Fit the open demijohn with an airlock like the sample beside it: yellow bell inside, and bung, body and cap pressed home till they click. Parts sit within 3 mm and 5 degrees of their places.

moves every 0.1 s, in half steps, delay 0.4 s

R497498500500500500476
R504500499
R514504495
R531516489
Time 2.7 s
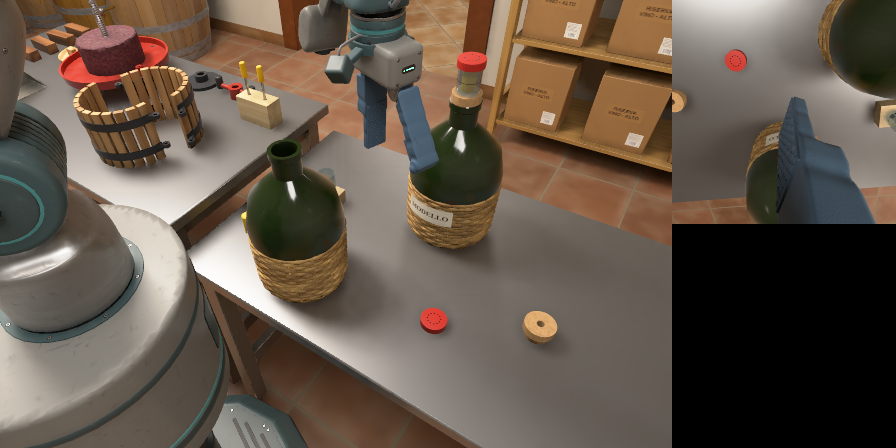C544 R510596388501600500447500585090e442472357

R548532487
R561548483500498500500
R570560480501496501500
R574566479
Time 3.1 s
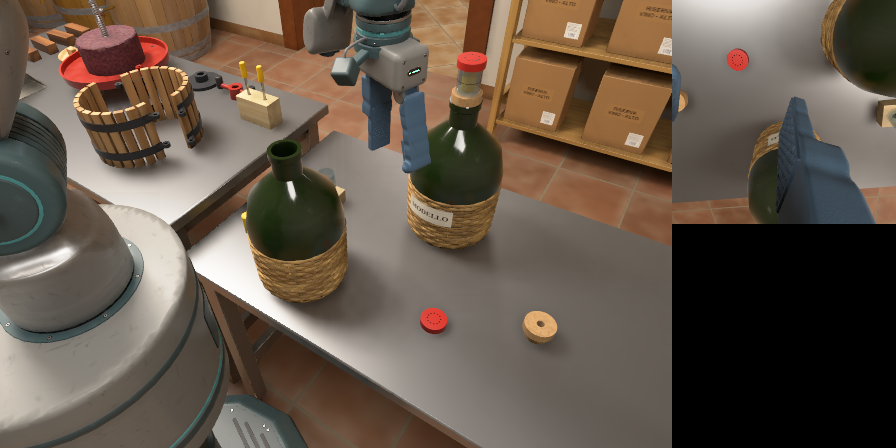C544 R512597388501600500447500585066e443473358

R574568479501498499500
R571568479501496499500
R570568480501496499500
R571570482503496500500
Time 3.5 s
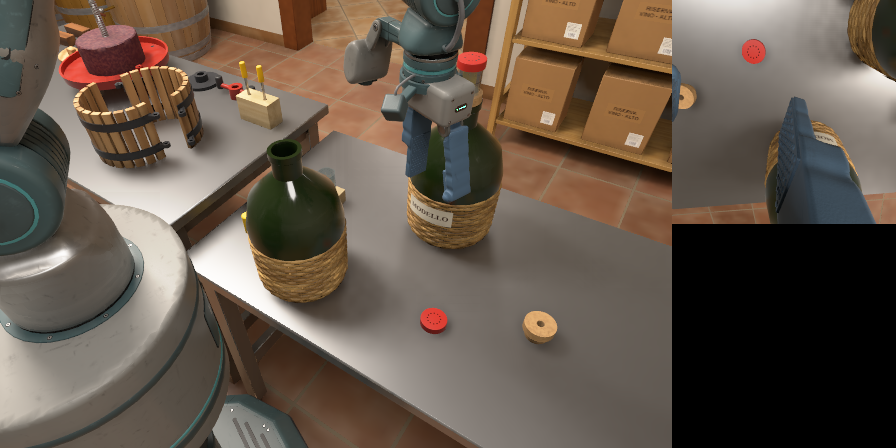C544 R525606385499600501445499584066e458480360

R570572483
R567574483501498499500
R564576483501496499500
R563578484501496499500
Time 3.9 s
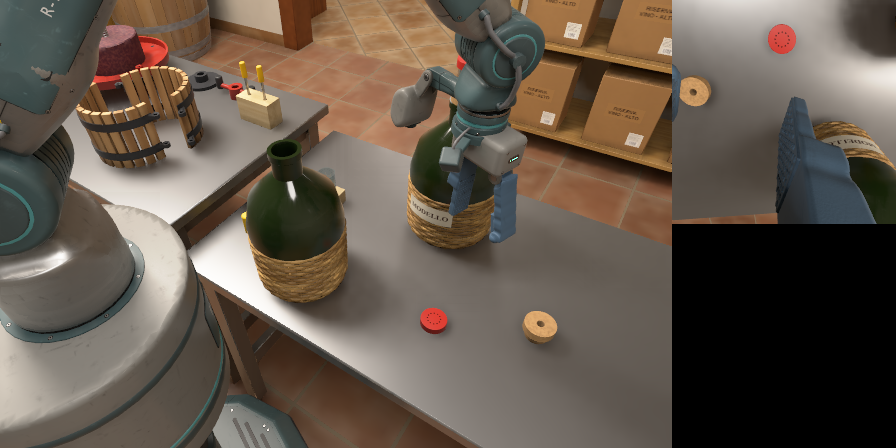C544 R541622381498600502443498582066e476492361

R563578484
R555574486501498499500
R548570487
R538560491
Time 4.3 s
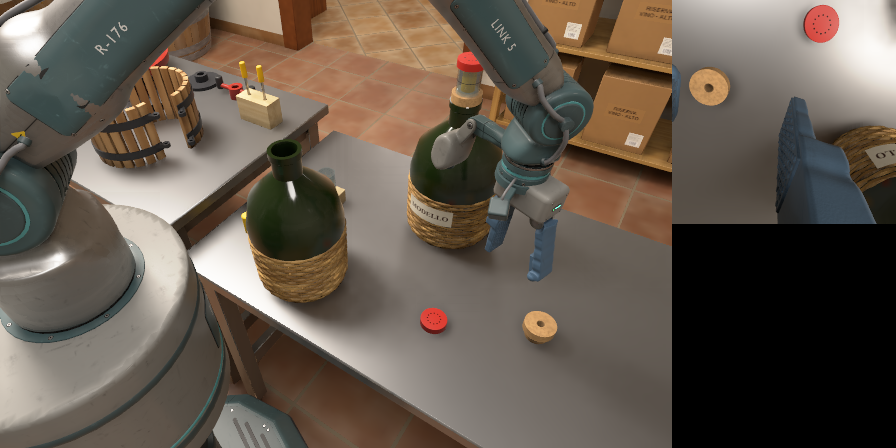C544 R558641376496600503441495581066e492509360

R527550493500498497500
R514536497
R504522499
R500508500
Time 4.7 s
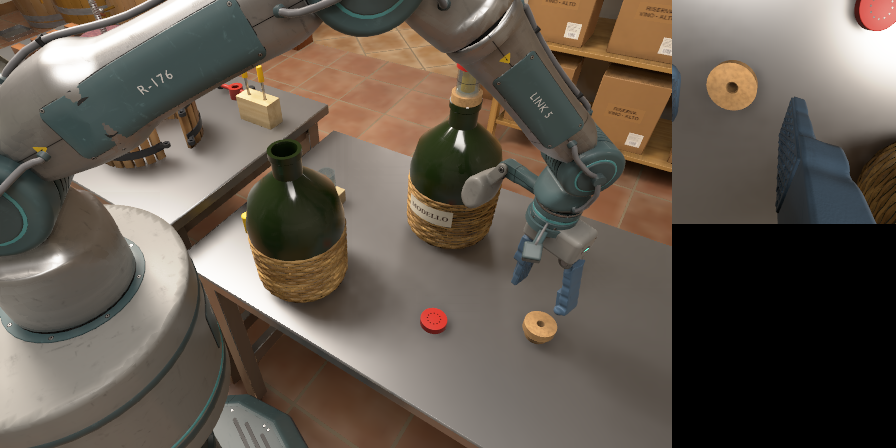C544 R570657373495600504440494580066e503527359

hold
R499498501
hold
hold
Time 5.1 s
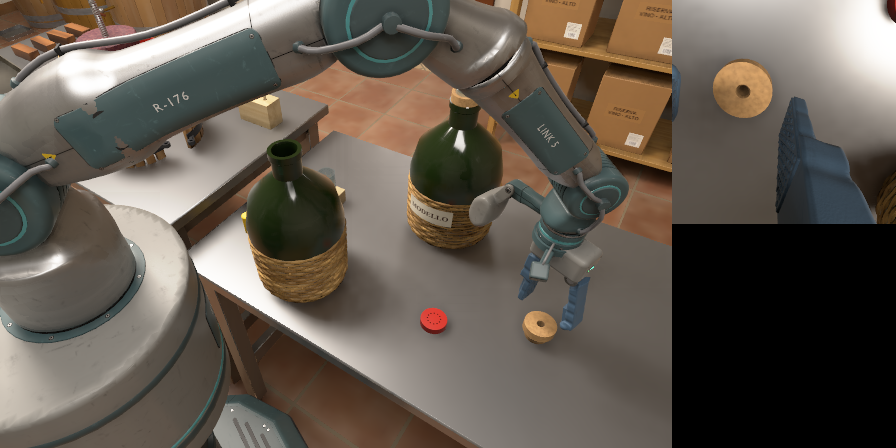C544 R574665373496600504439494579066e506536359

hold
hold
R496494501
R496492501
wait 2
R497498500
R497500500
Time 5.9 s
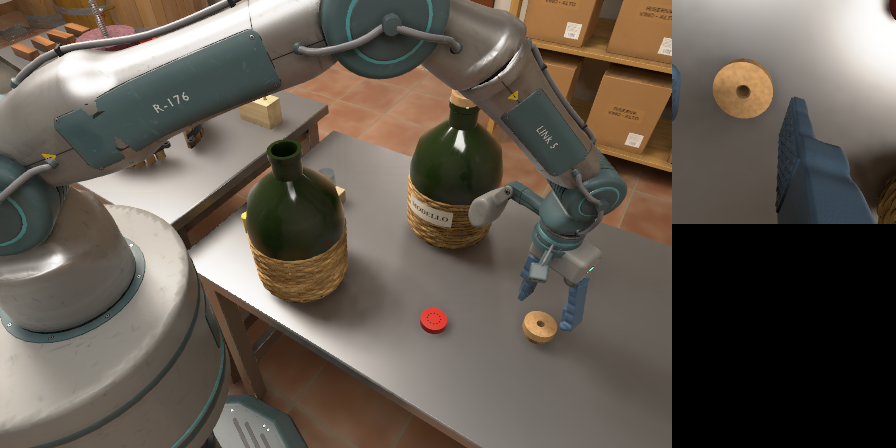C544 R574665373496600504439495579066e506537359

R499508501
R501518501
R507536502
R511550503
R506552503
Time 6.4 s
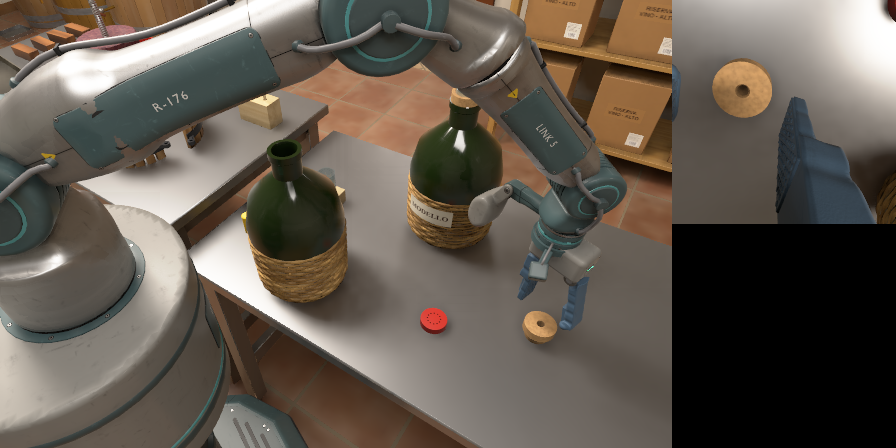C544 R574665373497600504439495579066e506536359

R500542503
R499528499
R500516497501500499497
R500506497
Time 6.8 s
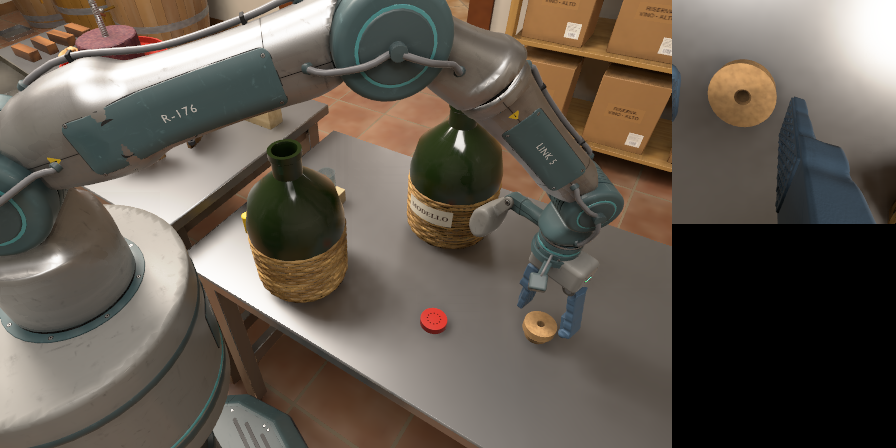C544 R575673373496600504439494579066e509544359

R499500499
hold
R497496500499500499480
hold
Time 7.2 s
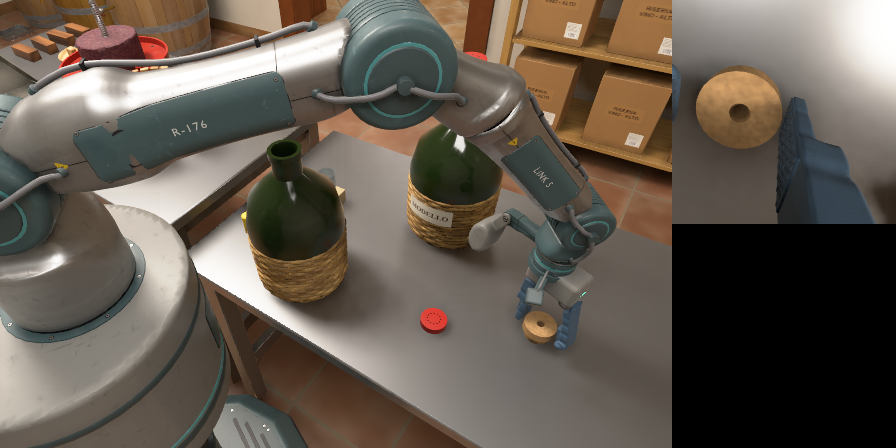C544 R576680373496600504439494579066e510551359

hold
hold
hold
hold
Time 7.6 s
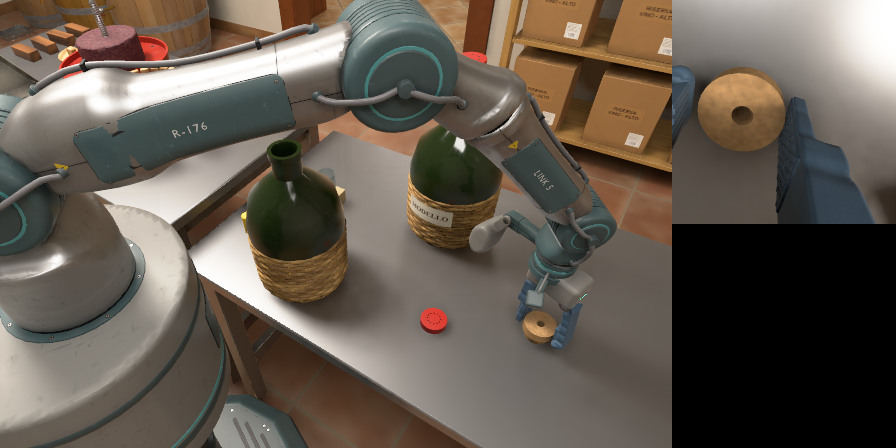C544 R576681373497600505439494579059e510551359

R499484501
R497470500
R493444501
R484422504
R467410512
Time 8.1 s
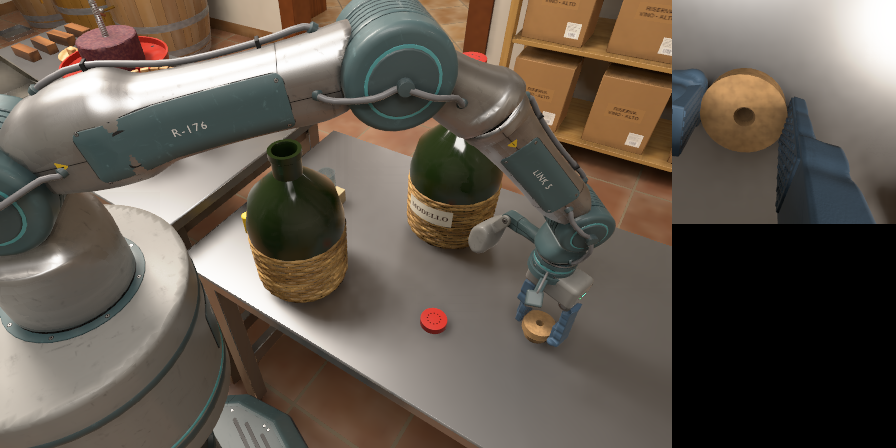C544 R576680373497600504439495579051e510551359

R447408517
R434412524500498503500
R427416528
R430418531500498503500
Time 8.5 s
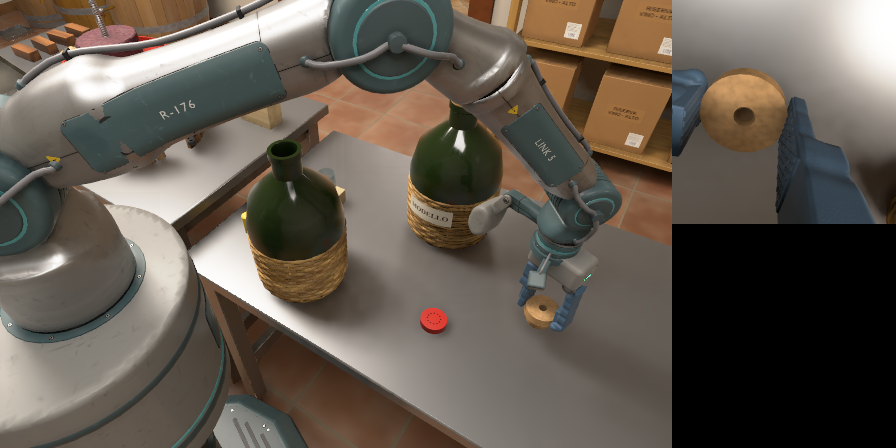C544 R575670373498600504439495579051e508541359

R436414531
R443408533500496503500
R449404530
R451402530
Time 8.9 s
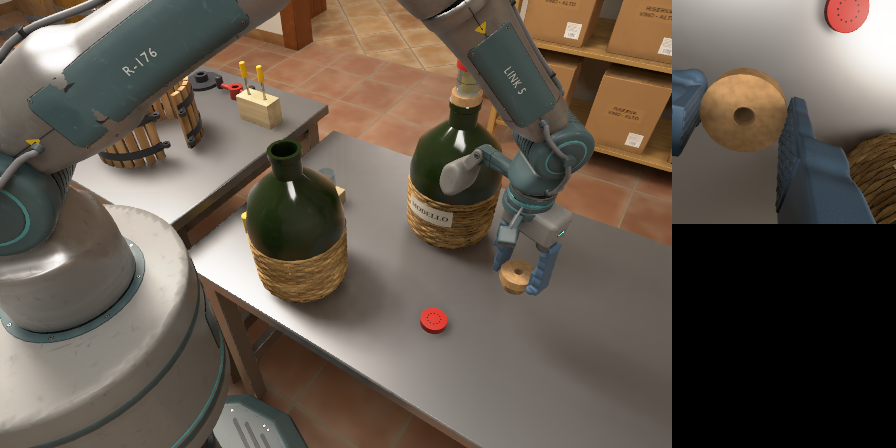C544 R562651378498600504439495579051e498519361

R453402529500498500500
R451402530500496500500
R447404529
R443408530500498503500
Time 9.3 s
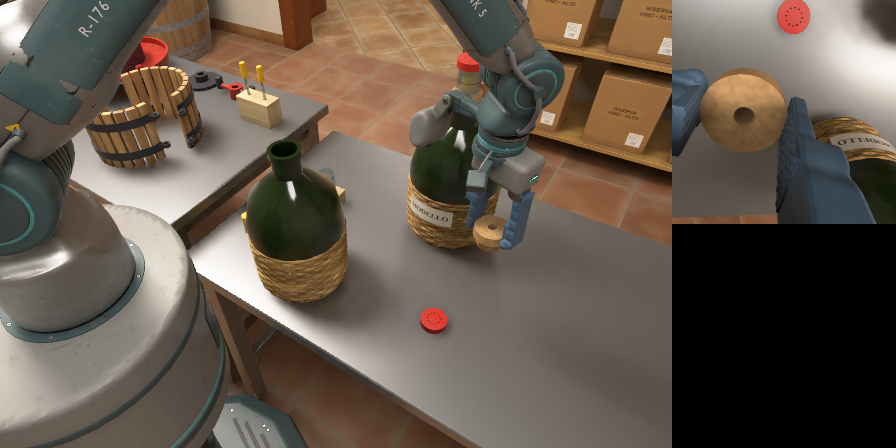C544 R548630385497600504437495578051e485502363

R439410529500498503500
R432416530
R424422531500498503500
R417430532500496503500
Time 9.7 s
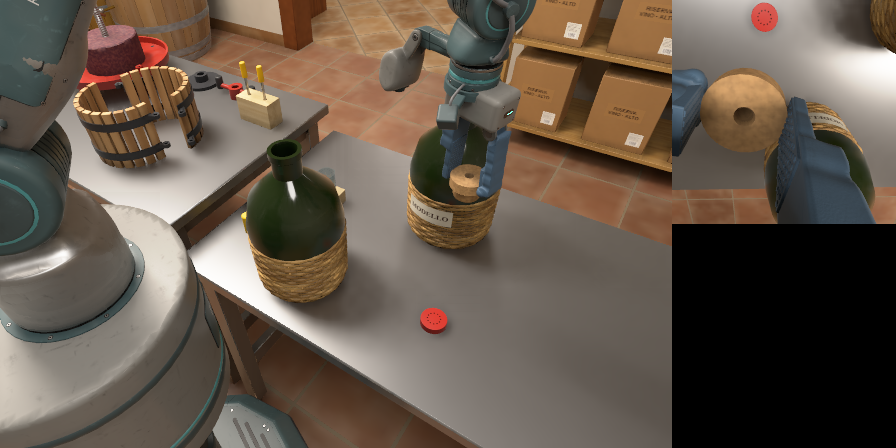C544 R538609391498600504436495577051e470488364

R413438531
R407446531
R402454531501498501500
R399462531
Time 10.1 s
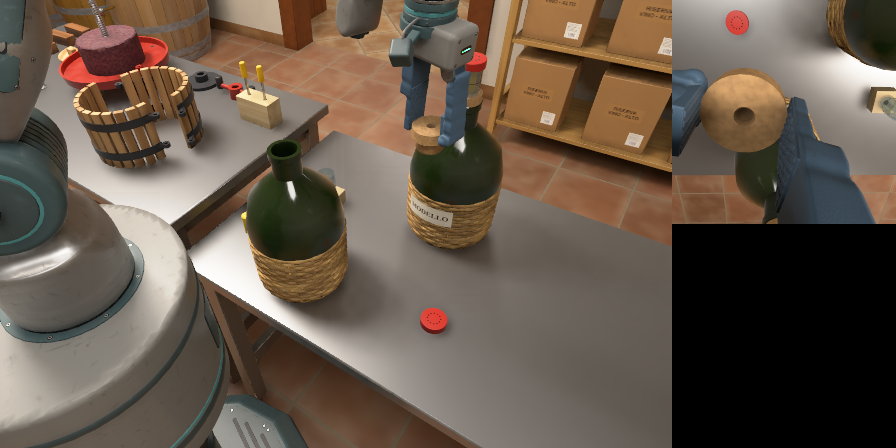C544 R522592398497600504435495576051e453478362

R398470529500498503500
R402480528
R410488525
R425494520
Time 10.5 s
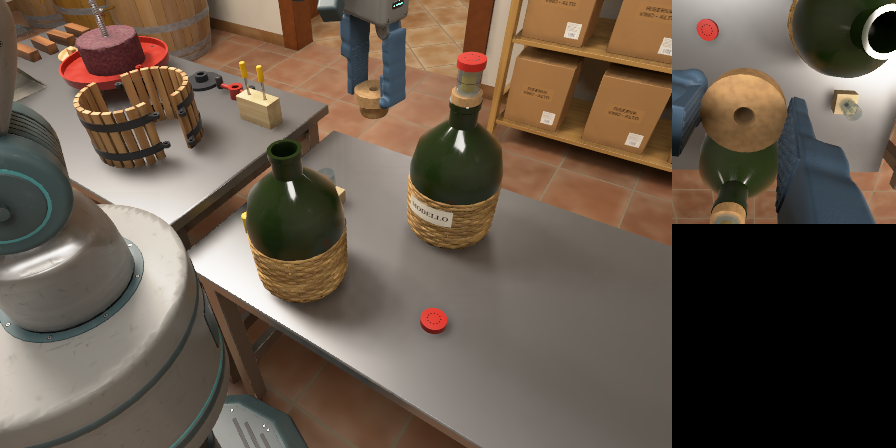C544 R505582403497600504434495575051e436471358

R440500513
R462504509
R477504505
R489502503500500500500
